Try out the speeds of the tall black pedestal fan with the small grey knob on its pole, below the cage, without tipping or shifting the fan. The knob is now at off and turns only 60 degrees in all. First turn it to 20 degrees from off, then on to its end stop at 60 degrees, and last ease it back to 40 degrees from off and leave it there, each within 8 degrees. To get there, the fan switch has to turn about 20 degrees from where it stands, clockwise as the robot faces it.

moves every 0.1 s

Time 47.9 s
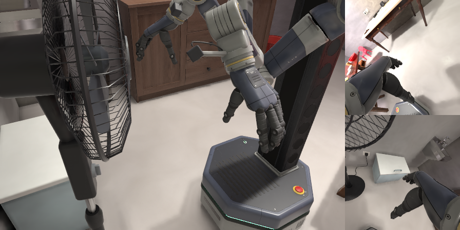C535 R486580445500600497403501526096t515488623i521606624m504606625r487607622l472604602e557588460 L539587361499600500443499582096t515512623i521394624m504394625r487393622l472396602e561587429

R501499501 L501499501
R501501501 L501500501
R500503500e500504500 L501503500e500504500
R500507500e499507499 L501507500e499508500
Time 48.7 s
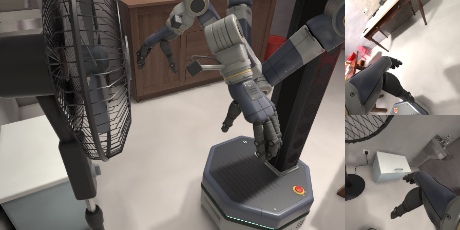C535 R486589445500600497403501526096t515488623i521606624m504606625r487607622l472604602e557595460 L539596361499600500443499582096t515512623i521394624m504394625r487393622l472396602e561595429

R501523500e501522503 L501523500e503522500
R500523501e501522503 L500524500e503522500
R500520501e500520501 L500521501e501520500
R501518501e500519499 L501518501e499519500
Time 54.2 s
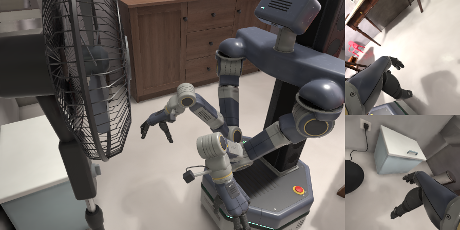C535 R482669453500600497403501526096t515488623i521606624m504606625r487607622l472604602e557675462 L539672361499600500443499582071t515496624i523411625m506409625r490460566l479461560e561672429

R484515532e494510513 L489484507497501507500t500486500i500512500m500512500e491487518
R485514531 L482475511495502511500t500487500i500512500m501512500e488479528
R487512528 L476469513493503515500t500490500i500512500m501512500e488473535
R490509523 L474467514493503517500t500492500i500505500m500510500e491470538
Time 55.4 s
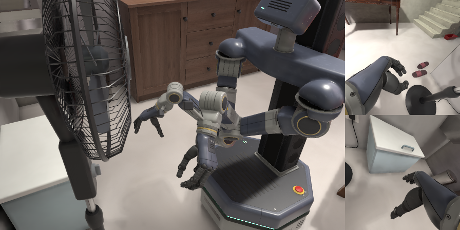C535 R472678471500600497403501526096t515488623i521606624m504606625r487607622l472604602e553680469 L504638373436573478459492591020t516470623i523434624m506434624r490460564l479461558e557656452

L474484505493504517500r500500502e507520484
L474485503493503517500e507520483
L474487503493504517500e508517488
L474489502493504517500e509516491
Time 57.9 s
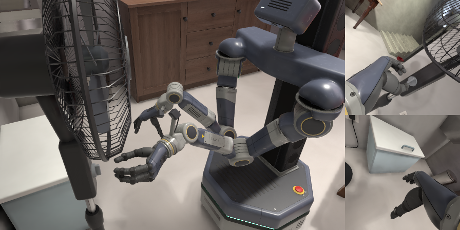C535 R472678471500600497403501526096t515488623i521606624m504606625r487607622l472604602e553679469 L462625371402500479479500598029t515476624i523431626m506431625r490460566l479461559e563672435

L481500496
L485499497
L489499498
L492500499
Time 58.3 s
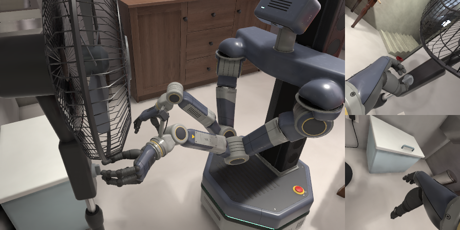C535 R472678471500600497403501526096t515488623i521606624m504606625r487607622l472604602e553679469 L455625369402500479479500598029t515476624i523431626m506431625r490460566l479461559e558668434

L495499499
L497499499
hold
hold
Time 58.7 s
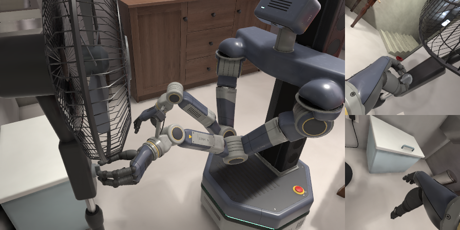C535 R472678471500600497403501526096t515488623i521606624m504606625r487607622l472604602e553679469 L453625369402500479479500598029t515476624i523431626m506431625r490460566l479461559e557668433

hold
Lt500495500i500506500m500505500
hold
Lt500495500i500506500m500505500
Lt500496500i500506500m500505500
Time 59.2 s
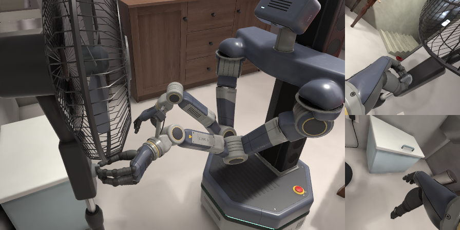C535 R472678471500600497403501526096t515488623i521606624m504606625r487607622l472604602e553679469 L453625369402500479479500598019t515471624i523437626m506436625r490460566l479461559e557668433

Lt500496500i500506500m500505500
Lt500496500i500506500m500505500
Lt500496500m500505500
Lt500496500m500504500
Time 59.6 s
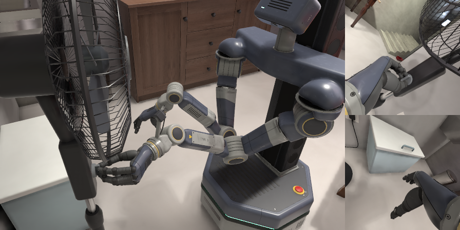C535 R472678471500600497403501526096t515488623i521606624m504606625r487607622l472604602e553679469 L453625369402500479479500598008t515466624i524443626m506442625r490460566l479461559e557668433

Lt500499500i500503499m500501500
Lt501495498i499505498m500502498r500500499l500500499
L500499501498500500500t501490496i499508497m499504497r500500497l501500497
L500499501496500500500t501488496i498508497m499505497
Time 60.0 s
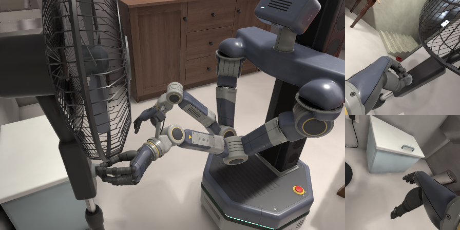C535 R472678471500600497403501526096t515488623i521606624m504606625r487607622l472604602e553679469 L453625369402500479479502598004t515463623i524444626m506443624r490460564l479461558e557668433

L501499501493500499500t502484494i498511496m499508497r500500497
L501499501490500498500t502481492i497513495m500509496r500500497l501500497
L501499500489500498500
L501499501489501498500t502482493i497514495m500509496r500500497
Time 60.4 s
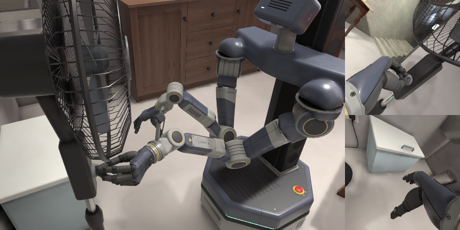C535 R472678471500600497403501526096t515488623i521606624m504606625r487607622l472604602e553679469 L453625369402500479479516596002t515461623i524444626m507444624r491460561l480461555e559670430

L501499501489501498500t502484494i497513495m499508497r500500497l500500498e504505495
L500499501488500498500t501486495i497512495m499507497
L500499501490500498500t501488496i498510496m499506497r499499497l500499498
L500499501492500499500t501490497i499509497m500505498
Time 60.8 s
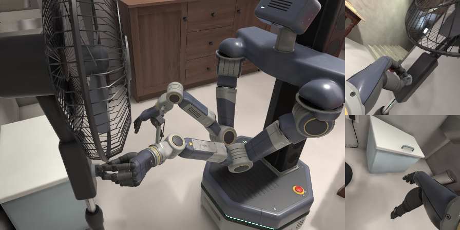C535 R472678471500600497403501526096t515488623i521606624m504606625r487607622l472604602e553679469 L453625369402500479480532593002t515462623i524445626m506444625r490460558l479460552e561673428

L500500501495500500500t501491497i499508497m500504498l500499499
Lt502492497i498507497r500499499l500499499
L500499501t501493497m499504498
Lt501494498i499506498r500498499l500499499
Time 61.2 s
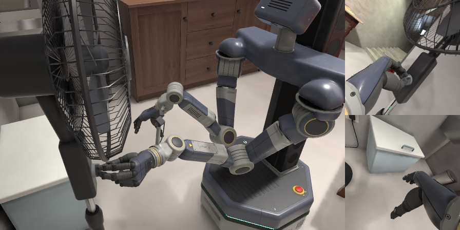C535 R472678471500600497403501526096t515488623i521606624m504606625r487607622l472604602e553679469 L453625369402500479480535592003t515463623i523445626m506444625r490459557l479459551e561673426

Lt502491497i499508497m499505498
Lt502486495i498510496m500507497l500499500
hold
hold
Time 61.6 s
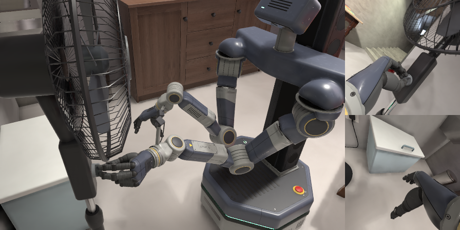C535 R472678471500600497403501526096t515488623i521606624m504606625r487607622l472604602e553679469 L453625369402500479480535592002t515462623i524446625m507444625r490457556l478458551e561673426

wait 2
Lt502487496
L500499501498500499500
L500499501494500499500
L500499501490500498500t503489496
L500499501485500497500t503490497i498508497m499506498
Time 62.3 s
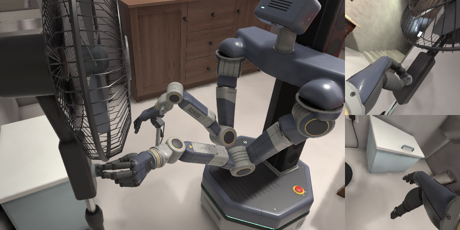C535 R472678471500600497403501526096t515488623i521606624m504606625r487607622l472604602e553679469 L453625369402500479481543588002t515462623i524446625m507444625r490457556l478458551e562674424

L500499501482500497500t503491497
L500499501481500497500t502491497m499505498
L500499501482501497500t502491497
L500499501482501496500t502492498i499507498m500504498
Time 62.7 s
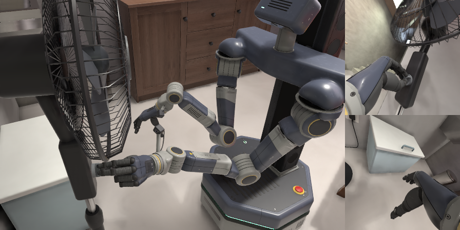C535 R472678471500600497403501526096t515488623i521606624m504606625r487607622l472604602e553679469 L453625369402500479484567573003t515463624i524446625m506444625r490457556l478458551e566678416

L500499501481500496500
L500499500481500497500
L500499500484500497500t503493498i498505498
L500499501488500498500t503494499m500503499
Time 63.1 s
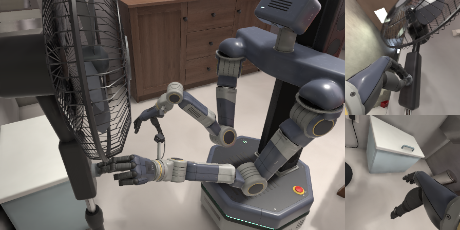C535 R472678471500600497403501526096t515488623i521606624m504606625r487607622l472604602e553679469 L453625369402500479489585552003t515463624i524446626m506444625r490457556l478458551e569679407

L500499501492500499500t502495499m500502499
Lt501496499i499506498m500501500
Lt501497499i499505498r500500501l501501501
Lt501498499m499500500r500500502l501501502
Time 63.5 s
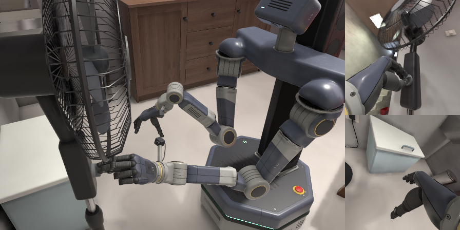C535 R472678471500600497403501526096t515488623i521606624m504606625r487607622l472604602e553679469 L453625369402500479490588546004t515464624i524445626m507444625r490457556l478458551e570680405

Lt501499499r500501503
Lt501498499l500501502
Lt501495499i499506498m500502499
Lt501491497i499508497m500503498r500500499
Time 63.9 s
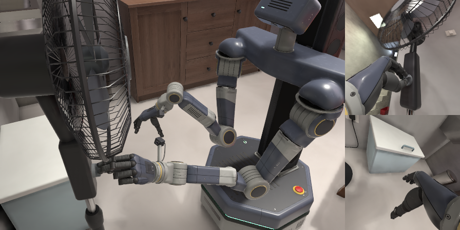C535 R472678471500600497403501526096t515488623i521606624m504606625r487607622l472604602e553679469 L453625369402500479490588546004t515464624i523445626m506444625r490458559l478460554e570680405

Lt502487496i498510497m500505498r500499498l500499499
Li498510496m500504498
Lt501489496r500499498l500499498
Lt501491497i498509497m500503499
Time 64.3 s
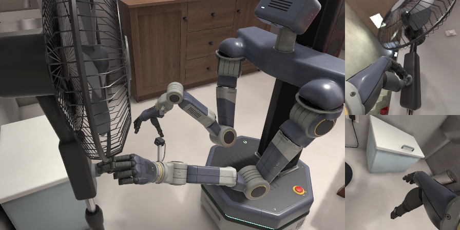C535 R472678471500600497403501526096t515488623i521606624m504606625r487607622l472604602e553679469 L453625369402500479490588546002t515463624i524445626m506445624r490457557l478459552e570680405

hold
hold
Lt501492498i499508497m500502499r499500499
Lt501493498l500499499
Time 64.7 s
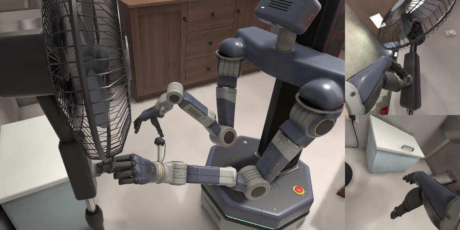C535 R472678471500600497403501526096t515488623i521606624m504606625r487607622l472604602e553679469 L453625369402500479490588546003t515463624i523445626m506445625r490457556l478459552e570680405

L500500500503500501500t500494498i499507497m500501499
L500500501506500501500t500495498
L500499501509500502500t500495499m500501500l501500500
L500499500511500502500t501494498i498508497m500502499
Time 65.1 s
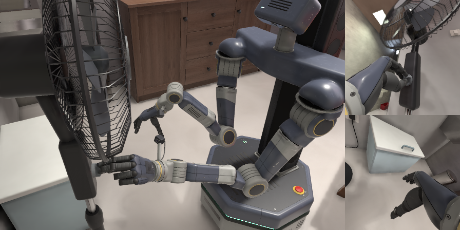C535 R472678471500600497403501526096t515488623i521606624m504606625r487607622l472604602e553679469 L453625369402500479488584553003t515463624i524445626m506444625r489457556l478458551e569679407

L500499500511500502500t501490497i498509497m500504498
L500499500512500502500i498508497
L500499500512500503500t502491497
L500500500512500503500
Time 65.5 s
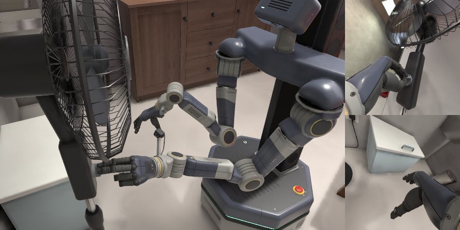C535 R472678471500600497403501526096t515488623i521606624m504606625r487607622l472604602e553679469 L453625369402500479486573567003t514463624i524447625m506443625r489457556l478458551e567679413

L500500500512500502500
L500499500512500502500
L500500500512500502500
L500500500511500502500t504490497m499506498
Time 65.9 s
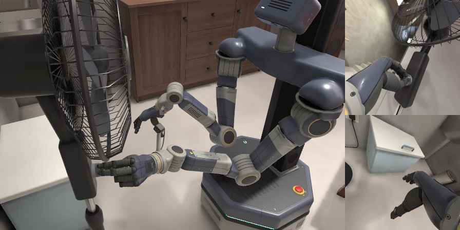C535 R472678471500600497403501526096t515488623i521606624m504606625r487607622l472604602e553679469 L453625369402500479483559579003t514463623i524447625m507443625r489457556l478458551e565677418

L500500500509500502500
L500500500507500502500
hold
hold
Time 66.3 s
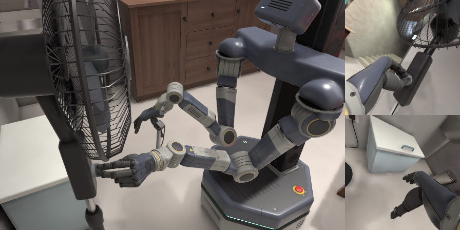C535 R472678471500600497403501526096t515488623i521606624m504606625r487607622l472604602e553679469 L453625369402499479482551584003t515463624i524446626m506444625r489457556l478458551e564676420

hold
Lt502491497m500504498
hold
hold
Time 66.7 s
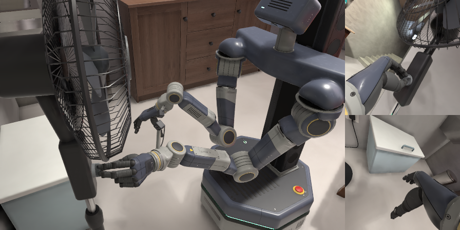C535 R472678471500600497403501526096t515488623i521606624m504606625r487607622l472604602e553679469 L453625369402500479482551584003t515463624i524446626m506444625r489457556l478458551e564676420

hold
Lt499507500i500501500m500501500l501500500
Lt498518501i500500501m500501500
Lt497524501i500501500m500501500
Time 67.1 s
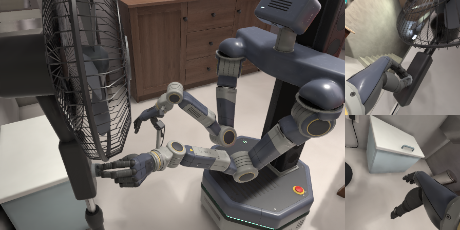C535 R472678471500600497403501526096t515488623i521606624m504606625r487607622l472604602e553679469 L453625368402500479482551584009t514469624i524445626m506443625r489457556l478458551e564676420

Lt497525500m500501500
Lt498516499m500500499
Lt499507499m500500499
Lt500501500
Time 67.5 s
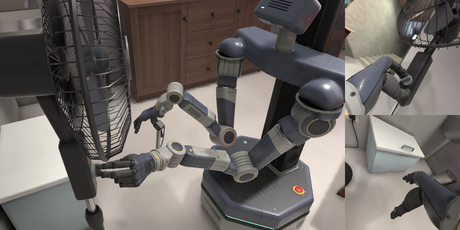C535 R472678471500600497403501526096t515488623i521606624m504606625r487607622l472604602e553679469 L453625369402500479482551584033t511493624i524445626m506443625r489457556l478458551e564676420

Lt500498500m500501500
hold
hold
hold
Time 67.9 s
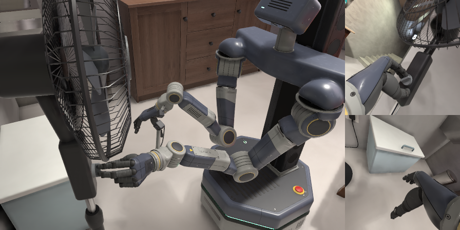C535 R472678471500600497403501526096t515488623i521606624m504606625r487607622l472604602e553679469 L453625369402499479482550584032t511491624i524445626m506443625r489457556l478458551e564676420

hold
hold
hold
hold
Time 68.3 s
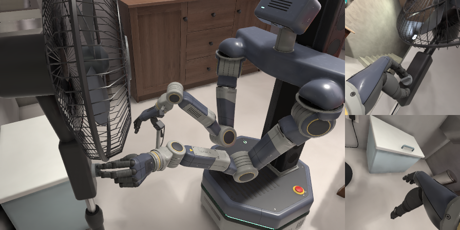C535 R472678471500600497403501526096t515488623i521606624m504606625r487607622l472604602e553679469 L453625369402500479482550584032t511491624i524445626m506443625r489457556l478458551e564676420

hold
L501499501501500500500
L501499501502500500500
hold
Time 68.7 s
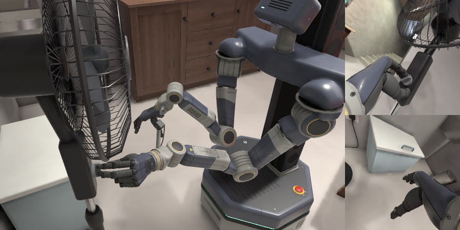C535 R472678471500600497403501526096t515488623i521606624m504606625r487607622l472604602e553679469 L453625369402500479482549585032t511491624i524445626m506442625r489457556l478458551e564676420

L500499500
hold
hold
hold
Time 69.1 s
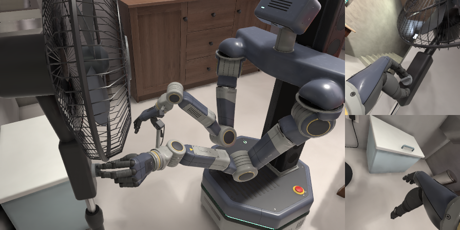C535 R472678471500600497403501526096t515488623i521606624m504606625r487607622l472604602e553679469 L453625368402500479482549585031t511491624i524445626m506443625r489457556l478458551e564676420

hold
hold
hold
hold
